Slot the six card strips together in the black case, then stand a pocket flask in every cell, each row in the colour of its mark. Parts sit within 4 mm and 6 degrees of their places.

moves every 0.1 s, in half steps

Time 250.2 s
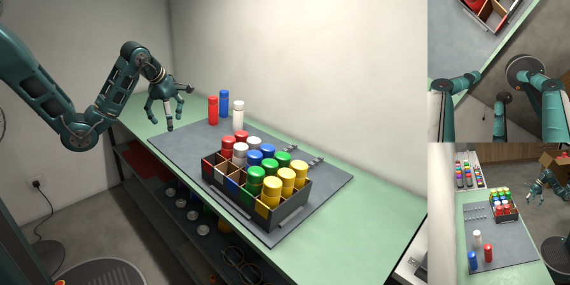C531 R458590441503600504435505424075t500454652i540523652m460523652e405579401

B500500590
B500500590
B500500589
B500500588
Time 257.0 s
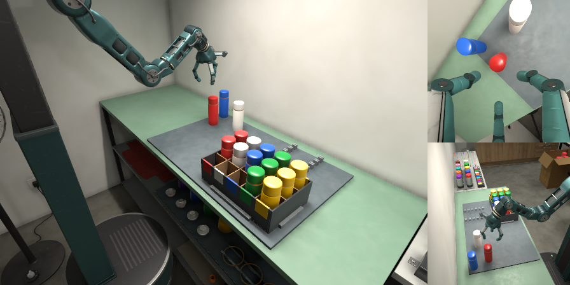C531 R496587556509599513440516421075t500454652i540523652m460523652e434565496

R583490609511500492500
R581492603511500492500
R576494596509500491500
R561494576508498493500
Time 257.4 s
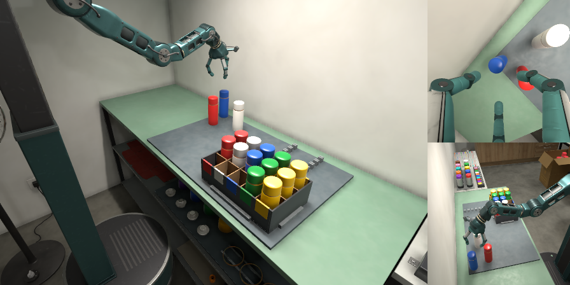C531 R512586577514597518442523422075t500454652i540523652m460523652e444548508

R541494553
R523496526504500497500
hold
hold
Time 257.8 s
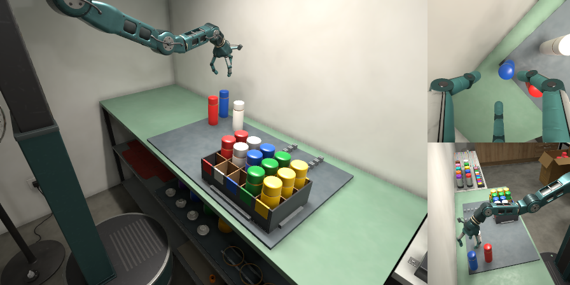C531 R517585582515597520442525422075t500454652i540523652m460523652e449538512

hold
hold
R500508500e498512499
R500524500e498526499
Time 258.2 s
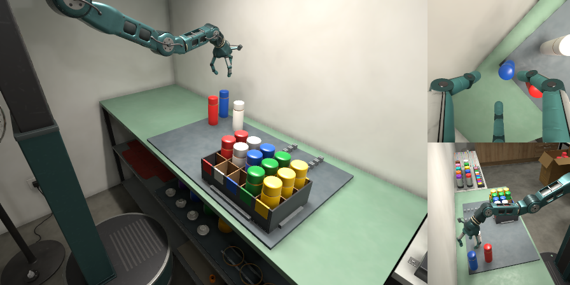C531 R516586582515597520442525422075t500454652i540523652m460523652e448539512

R500540500e498542499
R500552500e498548499
R500558500e498550499
R500556500e498548499
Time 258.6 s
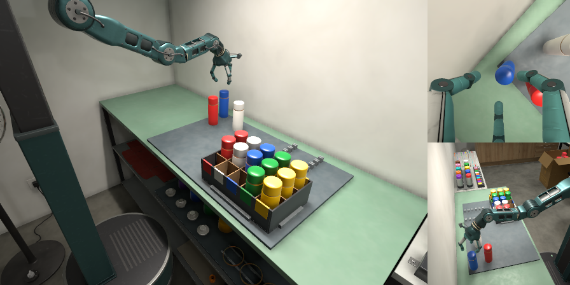C531 R516597582515597520442525422075t500454652i540523652m460523652e448548512

R500548500e500546500
R500542500e500546500
R500532500e500546500
R500516500
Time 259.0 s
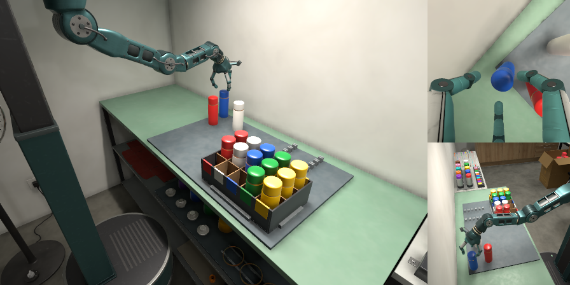C531 R516605582515597520442525422075t500454652i540523652m460523652e448558512

hold
hold
hold
R500502500
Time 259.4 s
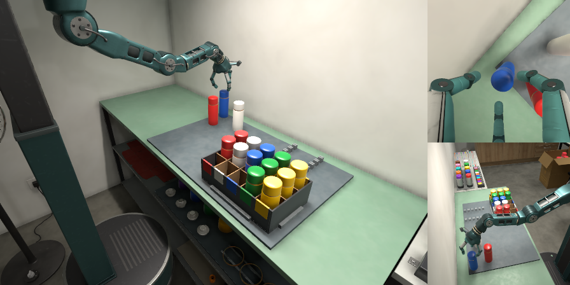C531 R516605582515597520442525422075t500454652i540523652m460523652e448559512

R500504500t500502500i498499500m502499500
R500522500t500505500i496498500m504498500
R498544499
R496560498t500505500i496497500m504498500
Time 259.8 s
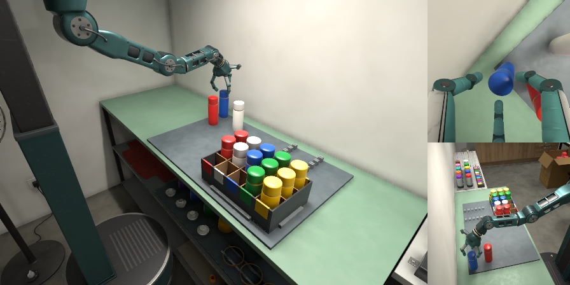C531 R516611582515597520442525422068t500458652i537521652m463521652e448559512

R497558501501500498500t500505500i496497500m504498500
R498540499t500505500i496497500m504498500
R500516500t500505500i496497500m504497500
Rt500505500i496497500m504497500
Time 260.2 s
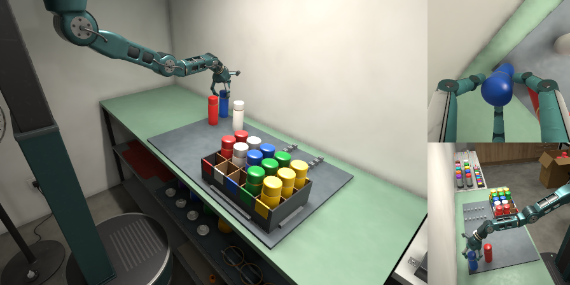C531 R516618582516597521442526422056t500464652i532518653m468518652e448560512

Rt500505500i496497500m504498500
Rt500505500i496497500m504498500
Rt500499500i499499500m501500500
Rt500505499i493496498m507496498
Rt500511496i487492495m514492495
R500498500t500516494i482489492m519489492
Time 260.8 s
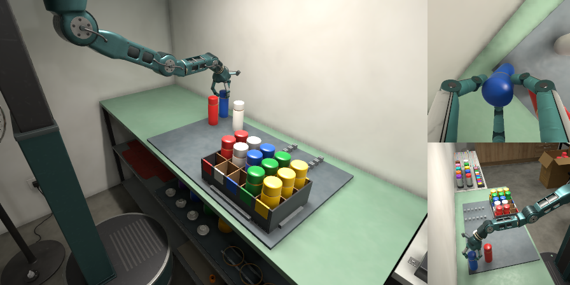C531 R516618582516597521442526423049t500468652i529516652m471517652e448560512

R501492498
R511484492503502499500t500514495
R526474479504506497500
R548460456506510496500
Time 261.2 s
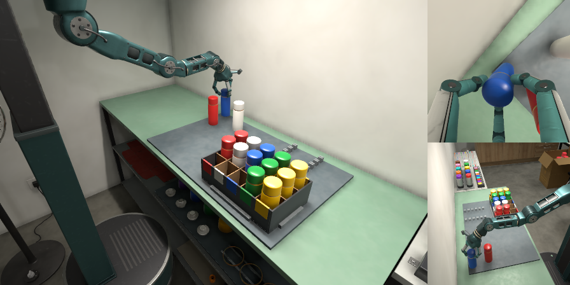C531 R519614579517596522441528424048t500469652i528516652m471517652e448561511

R570446438507514495500
R580440421508518493500
R582436413508520493500
R576438406508520493500
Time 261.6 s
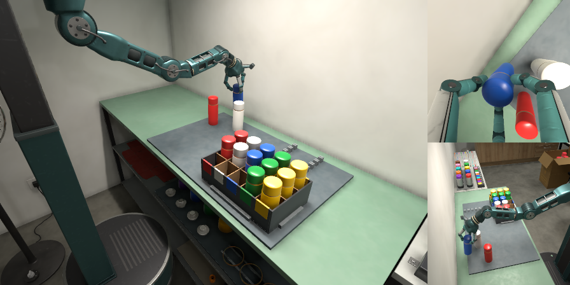C531 R536602563525594525433535434048t500469652i528516652m471517652e454562503

R573438404506518492500
R565442398505518494500
R560440393505518494500
R554442388503520493500
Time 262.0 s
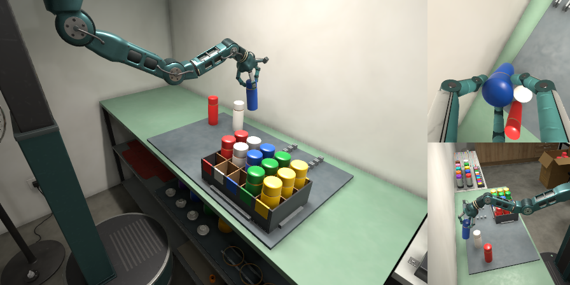C531 R549590541532591525427541445048t500469652i528516652m471517652e459562493

R546446387503520493500
R539448381503520495500
R534450379503518495500
R526454377500518496500
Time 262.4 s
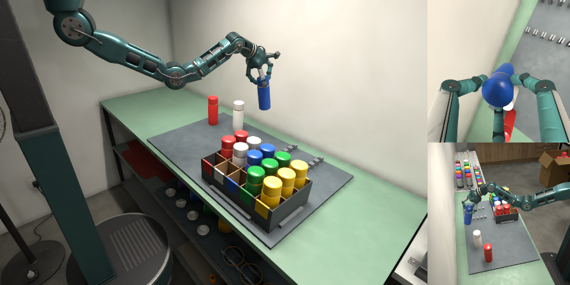C531 R557579517539589522422545456048t500469652i528516652m471517652e462563482

R518456371500520496500
R510460369501520498500
R502464370500520500500
R493468370499520502500
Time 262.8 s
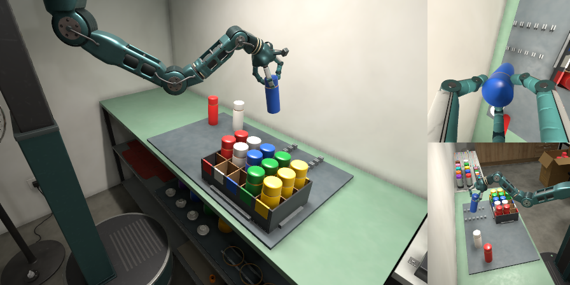C531 R559572490543589516417546468048t500469652i528516652m471517652e464564471

R485472369498520504500
R478476370498520504500
R471478371497520505500
R461482373498520508500
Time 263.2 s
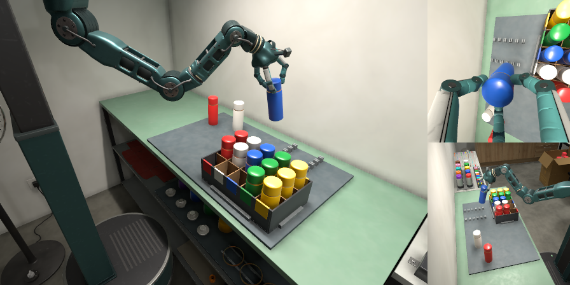C531 R554567463542590509412543479048t500469652i528516652m471517652e464565459

R454484374498522508500
R447488375497522510500
R440492380498522513500
R434494384500520513500
